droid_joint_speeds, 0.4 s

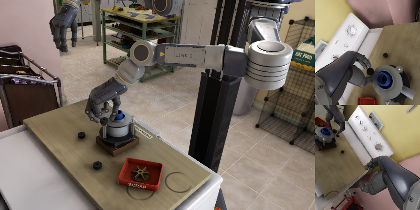R joints 80 93 -82 99 101 -61 -10, 484 -325 273, 0 0 -100, 88 47 0, 46, tips 15 17 124, 23 77 125, 6 77 125, -10 40 66, -22 39 59. L joints 25 81 -95 85 62 -52 33, 554 3 148, 0 0 -100, -81 59 0, 27, tips 16 -26 124, 24 -68 126, 6 -68 125, -10 -41 60, -22 -40 54. Torso joints 722. Base. Camera 913 550 567, -64 -59 -49, -71 70 7

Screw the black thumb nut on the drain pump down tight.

[0.00, 0.00, 0.00, 0.00, 0.00, 0.00, 0.00, 0.52, 0.000, 0.000, 0.000, 0.000, 0.000, 0.000, 0.000, 0.000, 0.000, 0.000, 0.000, 0.000, 0.000, 0.000, 0.000, -0.52, -0.03, 0.03, -0.08, -0.70, -1.15, 2.08, 0.71, 0.000, 0.000, 0.000, 0.000, 0.000, 0.000, 0.000, 0.000, 0.000, 0.000, -0.002, 0.010, -0.001, -0.001, 0.009, 0.001, 0.000, 0.000, 0.000]
